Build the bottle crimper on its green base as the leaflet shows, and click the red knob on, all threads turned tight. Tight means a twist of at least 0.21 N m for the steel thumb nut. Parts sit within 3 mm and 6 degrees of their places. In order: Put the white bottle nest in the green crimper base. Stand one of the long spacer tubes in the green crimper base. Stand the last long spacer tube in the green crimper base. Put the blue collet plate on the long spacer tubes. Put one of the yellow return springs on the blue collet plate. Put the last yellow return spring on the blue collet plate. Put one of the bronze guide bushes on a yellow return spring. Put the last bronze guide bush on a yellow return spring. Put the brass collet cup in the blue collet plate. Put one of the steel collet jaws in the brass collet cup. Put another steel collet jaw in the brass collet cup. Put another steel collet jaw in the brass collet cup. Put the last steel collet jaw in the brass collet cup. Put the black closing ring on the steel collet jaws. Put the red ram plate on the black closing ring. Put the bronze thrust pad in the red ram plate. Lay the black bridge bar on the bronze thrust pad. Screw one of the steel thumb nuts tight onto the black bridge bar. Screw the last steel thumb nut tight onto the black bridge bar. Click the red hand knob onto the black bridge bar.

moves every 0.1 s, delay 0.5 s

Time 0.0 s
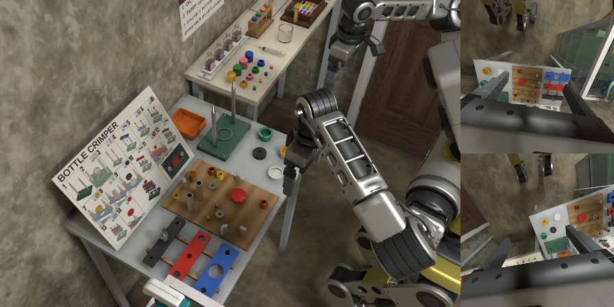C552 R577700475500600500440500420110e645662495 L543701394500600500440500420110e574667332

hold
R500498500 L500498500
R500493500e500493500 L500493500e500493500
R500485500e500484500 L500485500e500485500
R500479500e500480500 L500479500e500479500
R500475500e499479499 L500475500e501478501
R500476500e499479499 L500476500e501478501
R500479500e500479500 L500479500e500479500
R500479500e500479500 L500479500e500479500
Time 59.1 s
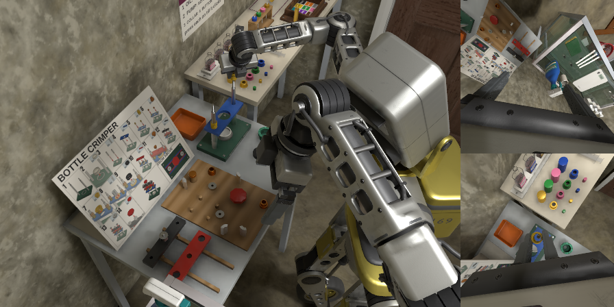C552 R506736521487588545596500526021e582689516 L517658355471596500503501400110e564628293

R500522500
R500527500
R500530500
R500530499
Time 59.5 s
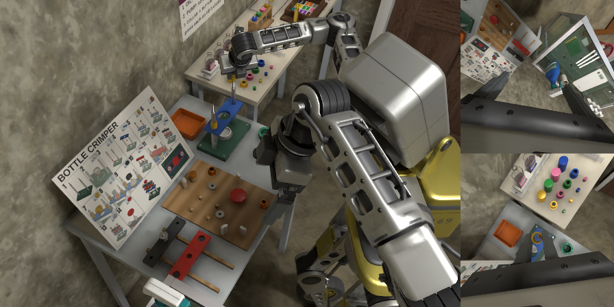C552 R505737521488588545597500526021e582689516 L517658355471596500503501400110e564628293

R500529499
R500528500
R500524500
R500518500
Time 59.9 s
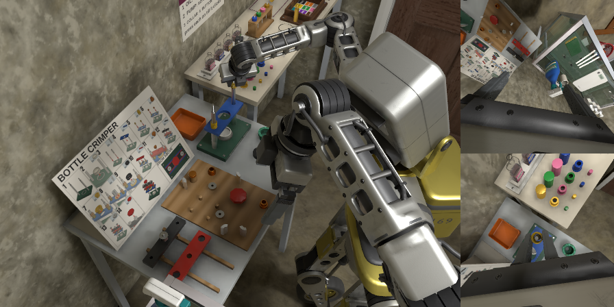C552 R505747522488588545597500526021e581689516 L517658355471596500503501400110e564628293

R500509500
hold
hold
R500501500500500500516
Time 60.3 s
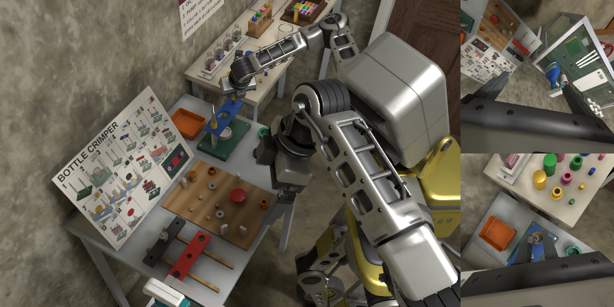C552 R505760522488588545597500526021e578690516 L517658355471596500503501400110e564628293

hold
hold
hold
R501494497
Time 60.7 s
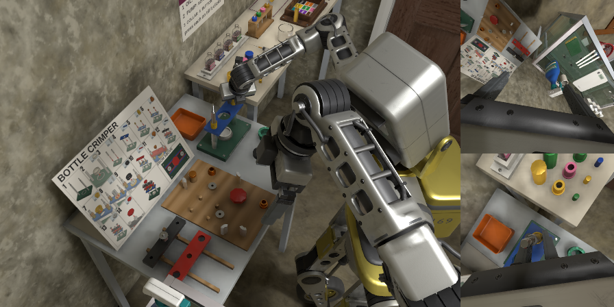C552 R505765521488588545597500526021e577690516 L517658355471596500503501400110e564628293

R502485492
R503481484498503499500
R503483473496507499500
R503488461494510499500
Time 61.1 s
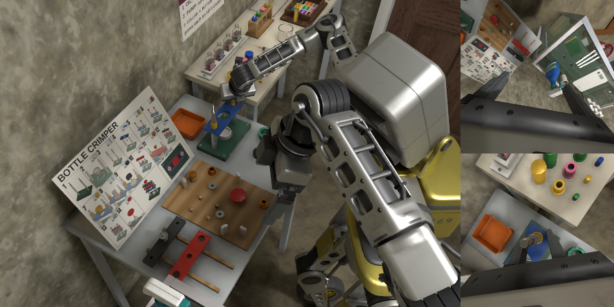C552 R505765522488588545597500526037e577690516 L517658355471596500503501400110e564628293

R503492451491514498500
R502497445489518499500
R500502443488520499500e469497494 Le500500500
R494510446487521500500e467497492
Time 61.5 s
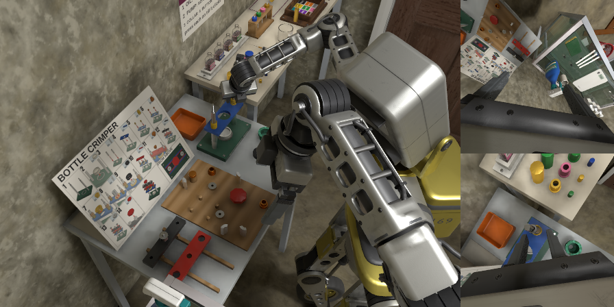C552 R506759516490589544597500523037e578690516 L517658355471596500503501400110e564628293

R484518451486522502500e466500490
R477528458487521503500
R471533467488520503500
R470533476489517504500
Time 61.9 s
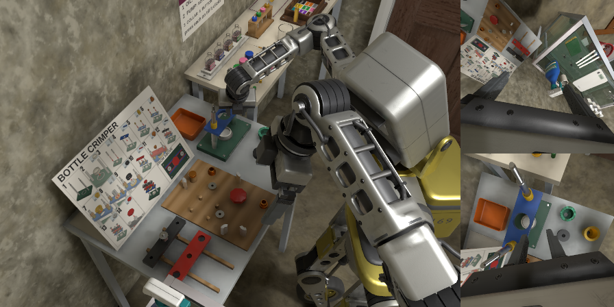C552 R508756494500595532600500500037e569690515 L517658355471596500503501400110e564628293

R472531484492513504500
R477525490494509503500
R483519495496506503500
R489511498
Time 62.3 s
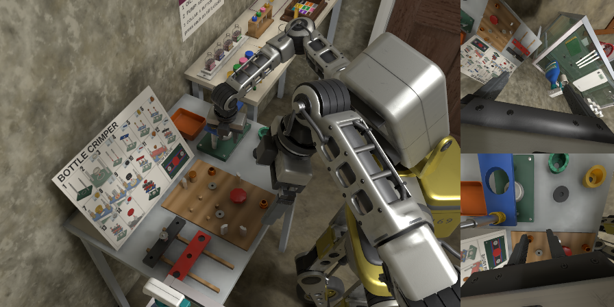C552 R501763476504599515596500472037e554690510 L517658355471596500503501400110e564628293

R496504499500501501500
R499501500
hold
hold
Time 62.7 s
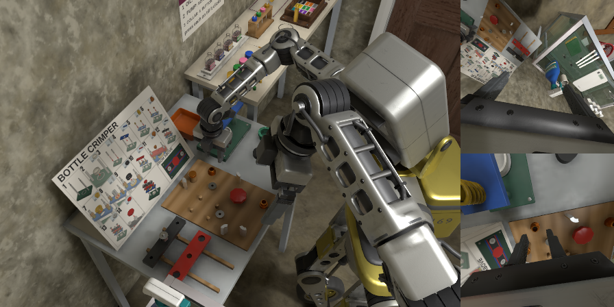C552 R489778467501600501587499451037e544695505 L517658355471596500503501400110e564628293

hold
R500509500
R500518500
R501524500
R501525501
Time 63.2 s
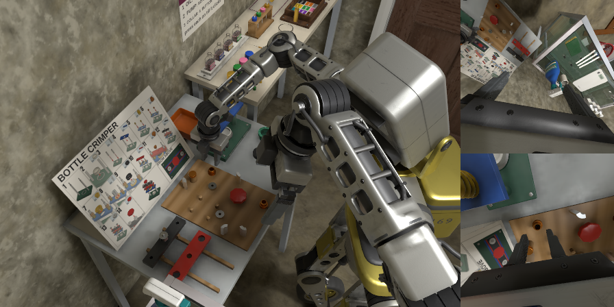C552 R487780467500600500586500450037e542697504 L517658355471596500503501400110e564628293

R500521500
R500515500
R500508500
R500502500
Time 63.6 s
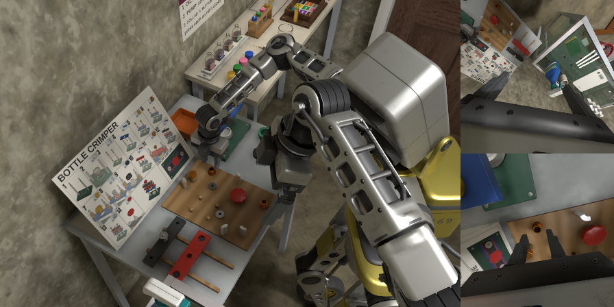C552 R487785467500600500587500450037e541699503 L517658355471596500503501400110e564628293

hold
hold
R500500500500500500472
hold
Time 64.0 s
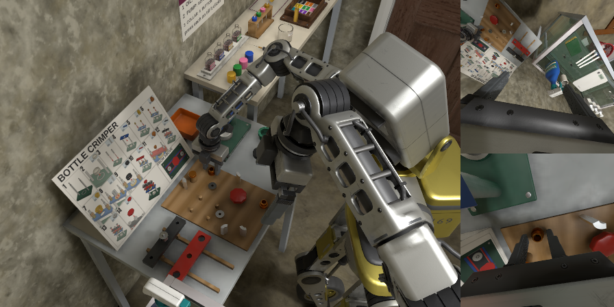C552 R487793467500600500587500450037e540702501 L517658355471596500503501400110e564628293

hold
hold
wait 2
R500485500500501500500e501489503
R500468500499502500500e507484508
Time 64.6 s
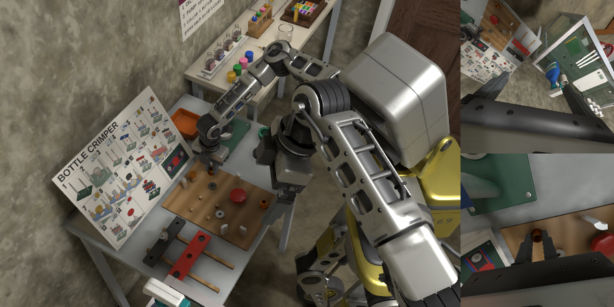C552 R487793467500600500587500450019e540703501 L517658355471596500503501400110e564628293

R499453501500503500500e510481510
R500445501500505500500
R500441502500507500500
R501441504500507499500
R501443507500507499500
R501446512500507499500
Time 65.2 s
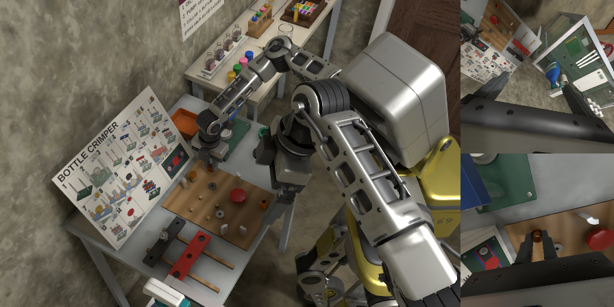C552 R487787467500600500586500449019e541699503 L517658355471596500503501400110e564628293

R502455522500507500500
R503465533500506500500
R504477540500505500500
R503485541500505500500e517494506
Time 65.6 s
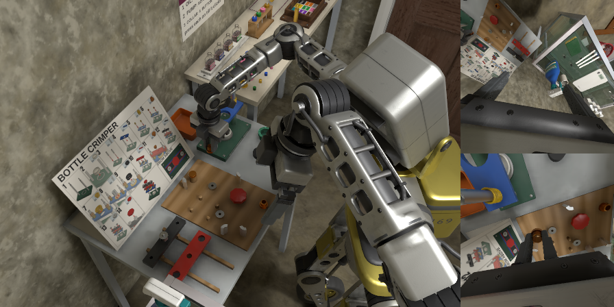C552 R487761468500600500581500441019e546691507 L517658355471596500503501400110e564628293

R503492534e513497505
R502496524500502500500e508500503
R501499512
R500499504501500500500
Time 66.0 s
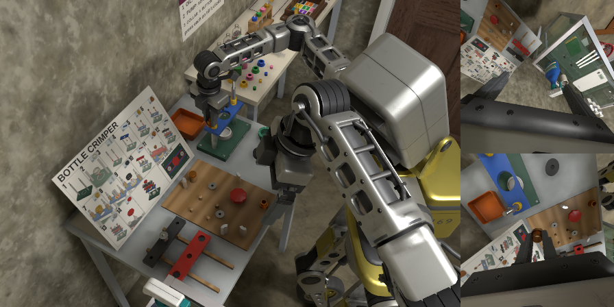C552 R488743475500600500575500434019e553687510 L517658355471596500503501400110e564628293

R500500500
hold
hold
R500503500
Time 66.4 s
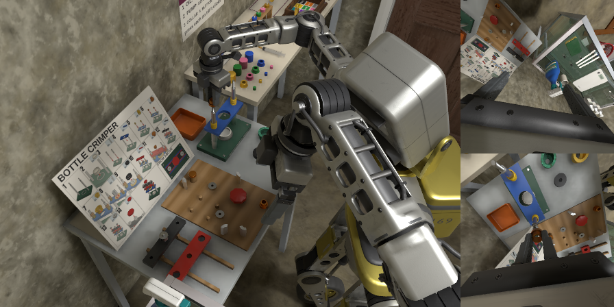C552 R489737492500600499571499429019e559686512 L517658355471596500503501400110e564628293

R499506499
R500509499
R500512500
R500517500
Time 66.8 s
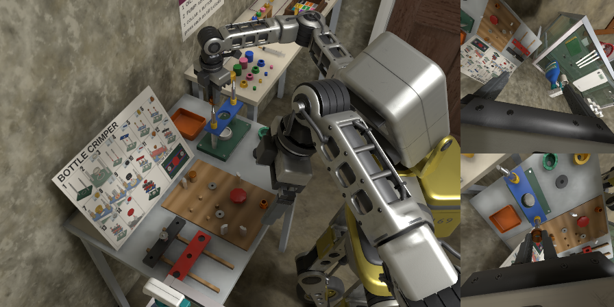C552 R489736493500600500571500429019e559686512 L517658355471596500503501400110e564627293

R500521500
R500522500
R500522500
R500523500
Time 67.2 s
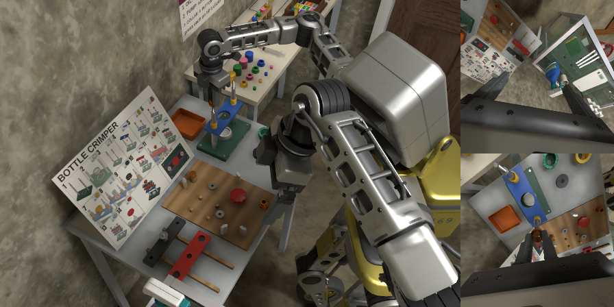C552 R489739493500600500571500429019e559686512 L517658355471596500503501400110e564627293

R500522500
R500518500
R500513500
R500507500
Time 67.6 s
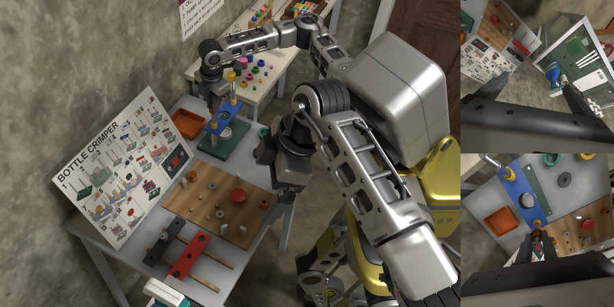C552 R489747493500600500571500429019e559688512 L517658355471596500503501400110e564627293

hold
hold
hold
R500501500500500500518
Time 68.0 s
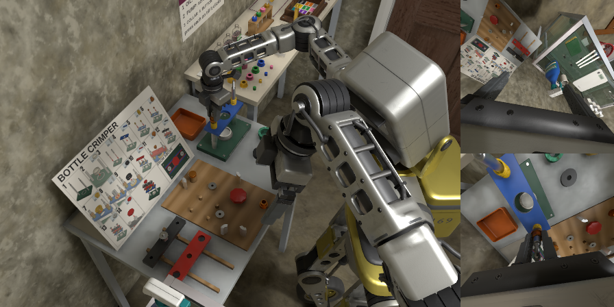C552 R489757493500600500571500429019e558690512 L517658355471596500503501400110e564627293

hold
R500500500
hold
R500492500
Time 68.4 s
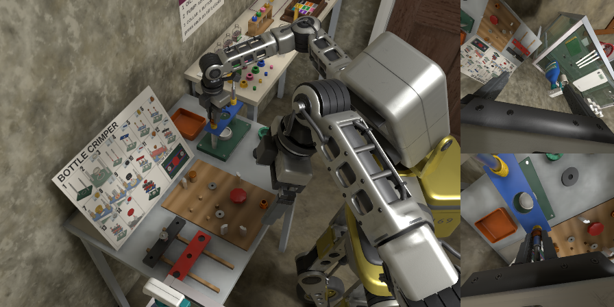C552 R489758493500600500571500429019e558690512 L517658355471596500503501400110e564627293

R500479500
R500465499500501500500
R500454497500503500500
R499455494500503500500
R499464490500502499500e495489497
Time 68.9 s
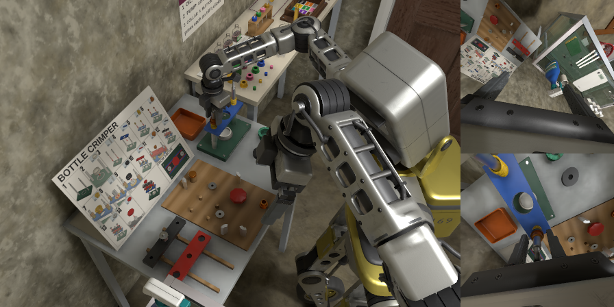C552 R489759493500600500571500429037e558690512 L517658355471596500503501400110e564627293

R500479485500502499500
R503495481500502500500
R510511475500503500500
R518523468500504500500
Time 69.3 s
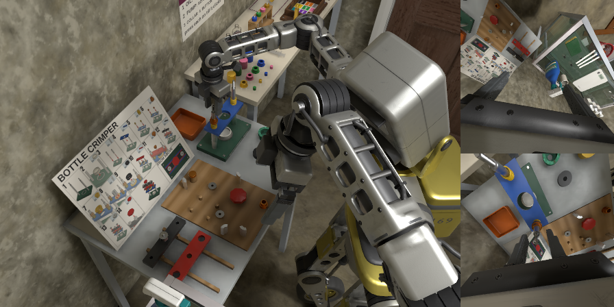C552 R489744492499600500569500428037e559688512 L517658355471596500503501400110e564627293

R524530463500504500500
R527532462499504500500
R528533462499505500500
R529533462500505500500
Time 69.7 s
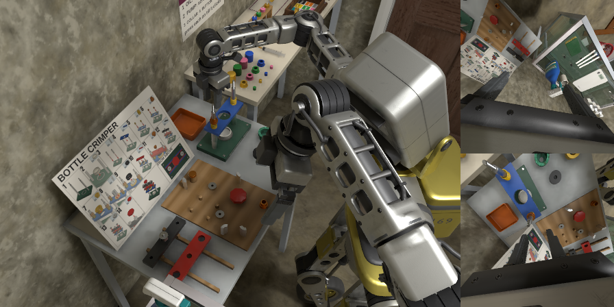C552 R490734486500600500567500426037e557685512 L517658355471596500503501400110e564628293

R529533462500505499500
R529533463499505500500
R530533464499505500500e483509492
R530533464500504500500e476510488
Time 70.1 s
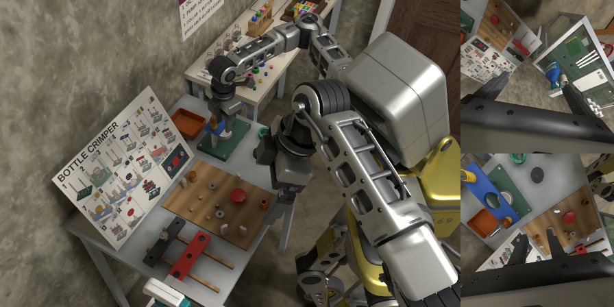C552 R499746470500600500562500422037e558687512 L517658355471596500503501400110e564628293

R527531466500504500500
R524527470499503500500
R520521476499502500500
R515516482
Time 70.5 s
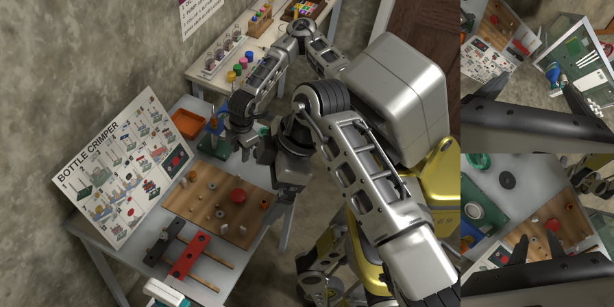C552 R512761454500600500556500417037e554692511 L517658355471596500503501400110e564628293

R509510489500501500500
R504504496
hold
hold
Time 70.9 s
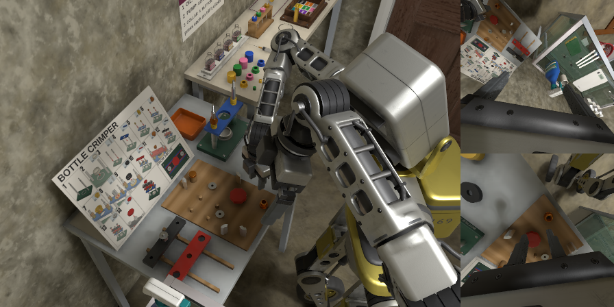C552 R524775439500600500551500414037e544698505 L517658355471596500503501400110e564628293

hold
hold
hold
R499500501
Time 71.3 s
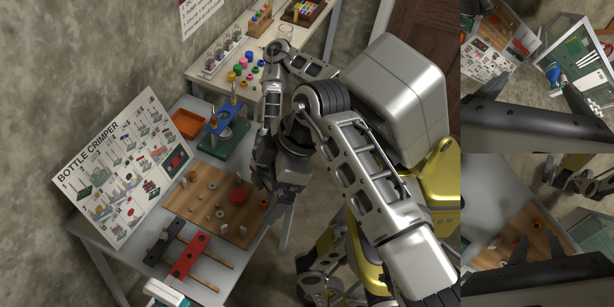C552 R529780434500600500550500413037e540702501 L517658355471596500503501400110e564628293

hold
hold
hold
R500509500
R501519500
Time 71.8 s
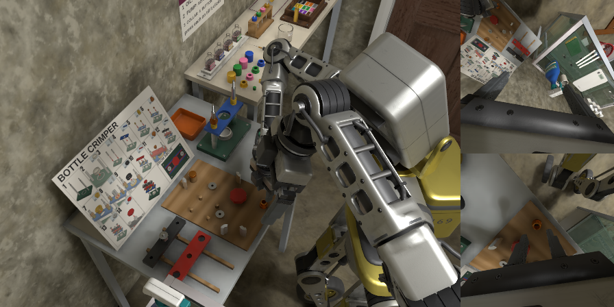C552 R529780434500600500550500413037e540702501 L517658355471596500503501400110e564628293

R501525500
R501525500
R501521500
R500515500
R500507500
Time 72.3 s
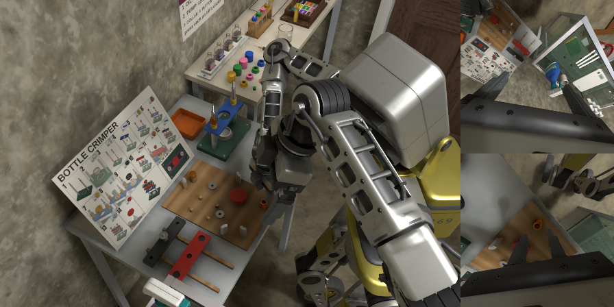C552 R529781434500600500550500413037e540702501 L517658355471596500503501400110e564628293

R500502500
hold
hold
R500500500500500500472
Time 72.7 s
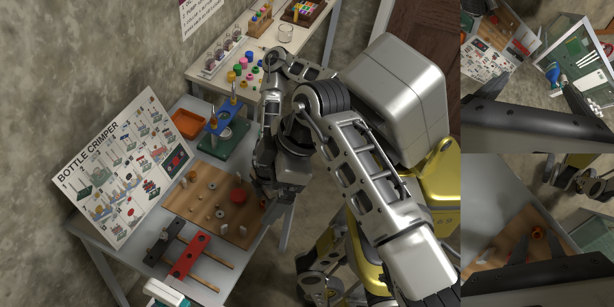C552 R529791434500600500550500413037e539707499 L517658355471596500503501400110e564628293

hold
hold
hold
hold
hold
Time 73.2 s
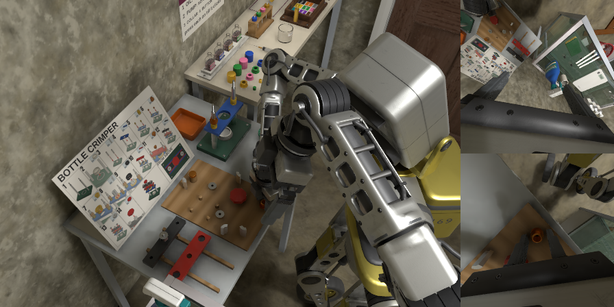C552 R529793434500600500550500413037e539708499 L517658355471596500503501400110e564628293

R499486502
R498471507
R495461518e517473518
R492457529
R490458537
R489462542
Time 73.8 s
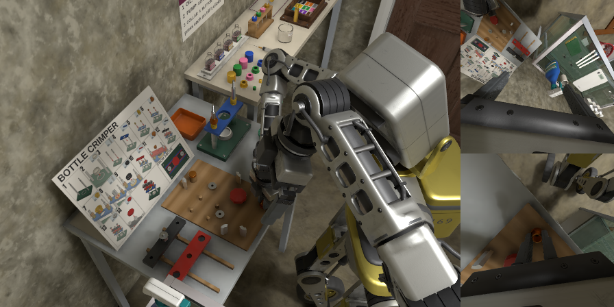C552 R529793434500600500550500413019e539708499 L517658355471596500503501400110e564628293

R488465544
R487467546
R487469548
R487470548
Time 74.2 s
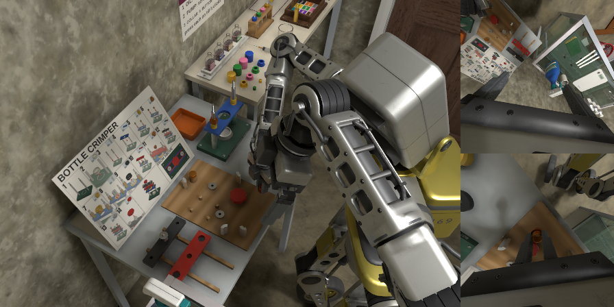C552 R527778441499600500550500413019e547698507 L517658355471596500503501400110e564628293

R487472549
R486473550
R486475551
R486478552
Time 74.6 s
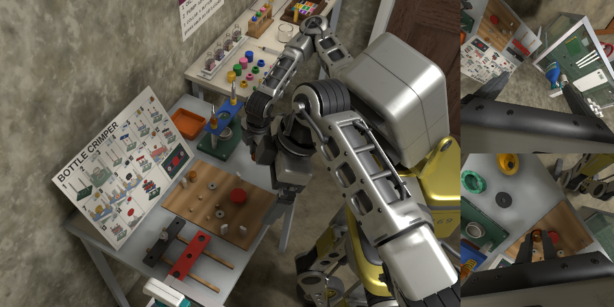C552 R522761461500600499550500413019e568691515 L517658355471596500503501400110e564628293

R486481552
R486483552
R487486548
R488491541
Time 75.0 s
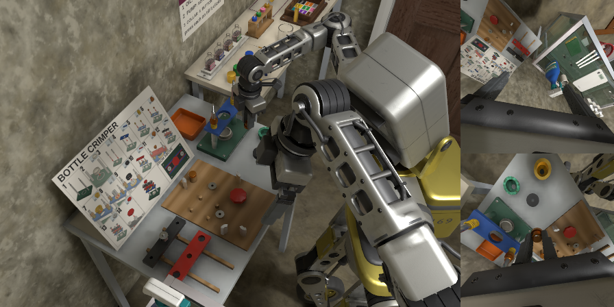C552 R516749482500600499550499413019e580689516 L517658355471596500503501400110e564628293

R490495532501500500500
R493497522
R497498511
R499500503
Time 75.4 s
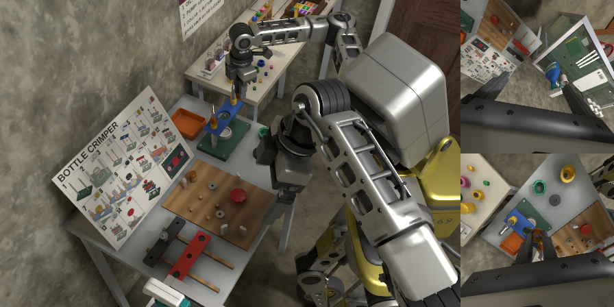C552 R510740506500600499550499413019e581689516 L517658355471596500503501400110e564628293

hold
hold
hold
hold
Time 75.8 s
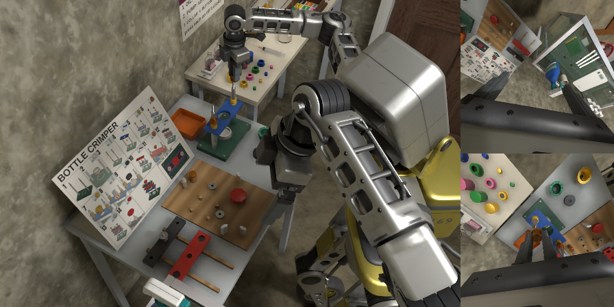C552 R506737519500600499550499413019e578688516 L517658355471596500503501400110e564628293

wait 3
R500503499
R500506499
R500509500
R500512500
R500516500
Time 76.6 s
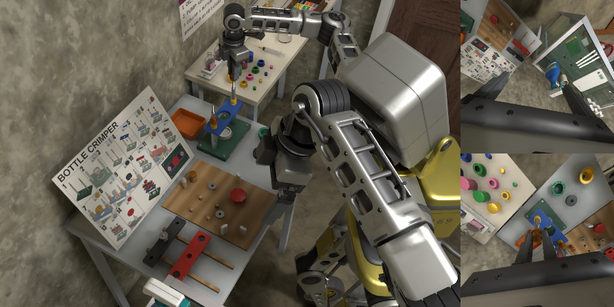C552 R506737521500600500550500413019e577688516 L517658355471596500503501400110e564628293

R500520500
R500522500
R500522500
R500522500
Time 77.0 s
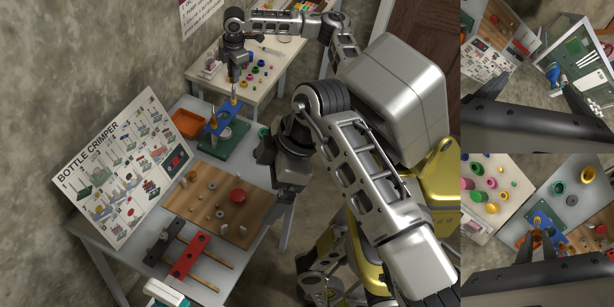C552 R505739521500600500550500413019e577688516 L517658355471596500503501400110e564628293

R500521500
R500518500
R501514500
R501507500
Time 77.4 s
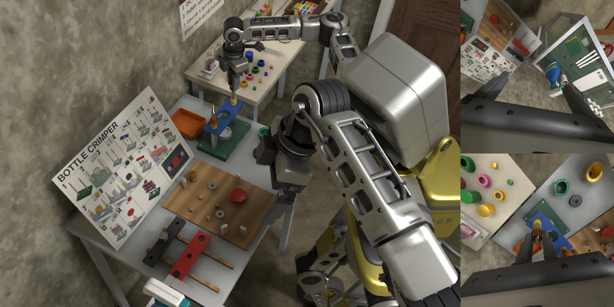C552 R505747521500600500550500413019e577689516 L517658355471596500503501400110e564628293

hold
hold
R500500500500500499540
R500500500500500500540
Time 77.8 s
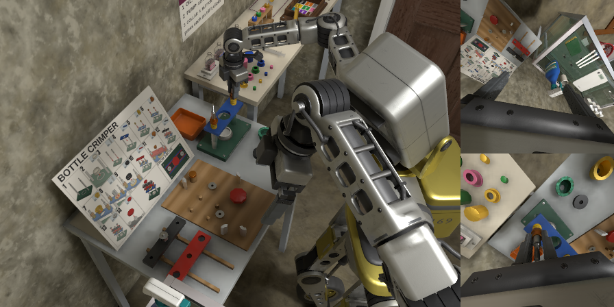C552 R505757521500600500550500413019e576689516 L517658355471596500503501400110e564628293

R500500500500500500540
R500500500500500500516
hold
hold
R500492500
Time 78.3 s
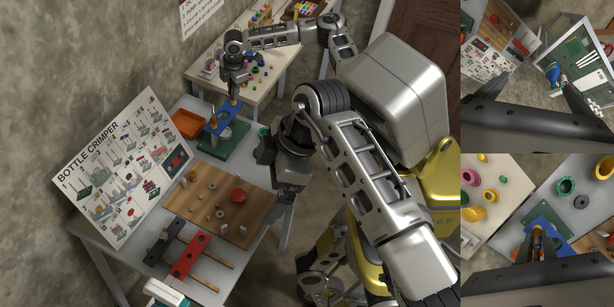C552 R506758521500600500550500413023e576690516 L517658355471596500503501400110e564628293

R500477500500499500500
R502462498500497500500
R506452496500494500500
R511455493500493500500
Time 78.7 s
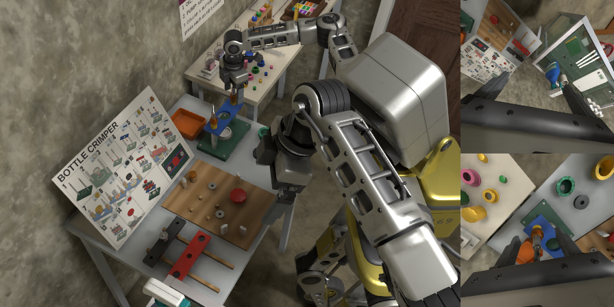C552 R505759521500600500550500413070e576690516 L517658355471596500503501400110e564628293

R516468488500494500500
R523489483500493499500
R530510478500492499500
R534525475500490500500
